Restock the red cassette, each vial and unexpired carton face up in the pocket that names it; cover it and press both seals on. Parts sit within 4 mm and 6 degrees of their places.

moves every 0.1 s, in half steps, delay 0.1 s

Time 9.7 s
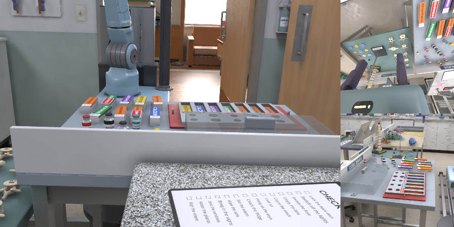C517 R399504523500600499600500499072e440450592

hold
B500505500
B500518500
B500533500
B500541500
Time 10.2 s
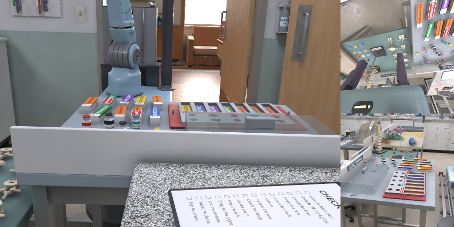C517 R404504523500600499600500499072e443450592

B500539500
B500527500
hold
hold
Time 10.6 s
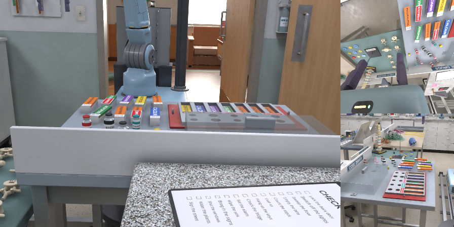C517 R419504522500600499600500499072e459450592

hold
hold
hold
hold
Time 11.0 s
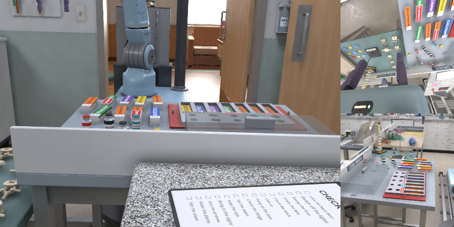C517 R418504522500600499600500499072e459450592

hold
R498504500500498502500
R492508500502496504500
R486512499502492508500
R480518499504488510500
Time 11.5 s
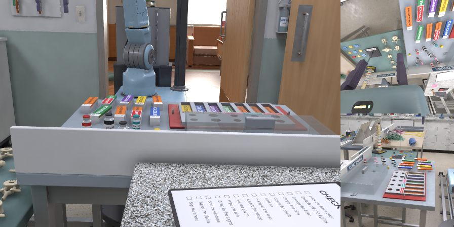C517 R417505522499600500600501500072e459450592

R476522501505484514500
R472528499505480516500
R470530499505478518500e506502488
R464532499507474520500e509502484
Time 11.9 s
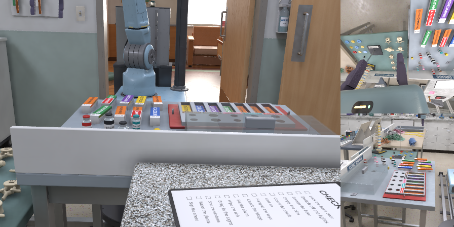C517 R412510522489599502599511512072e459450590

R462534496509468524500e507504484
R460534496511464524500e505504484
R462534494513462527500e507504482
R462534492515458527500e507504482
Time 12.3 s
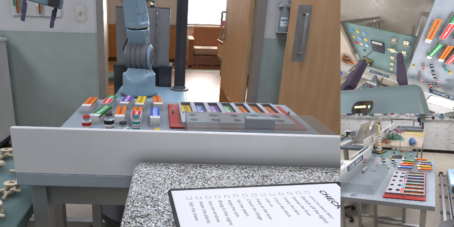C517 R404517522471596504590526535072e460451587

R464534491515452527500e509504480
R469532487517450527500e513504481
R475532483519448527500e513506479
R479532481521444525500e515506481
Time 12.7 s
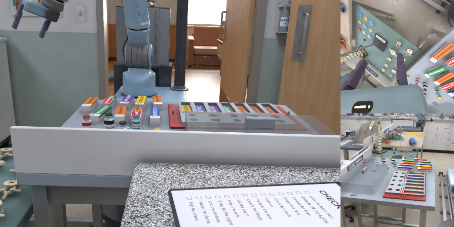C517 R396525519452587501566536566072e462452582

R485530479521442523500e519504481
R495532478521440523500e521504481
R503532476521438521500e523506483
R511532476523438519500e523506485
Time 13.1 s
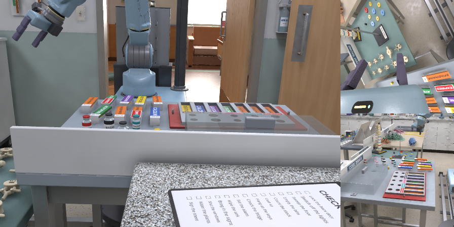C517 R392532515438578490524531592072e466453578

R519532479523438517500e523506485
R525532479523438515500e525506487
R531530481523438515500e524506489
R533526483521438515500e522504493
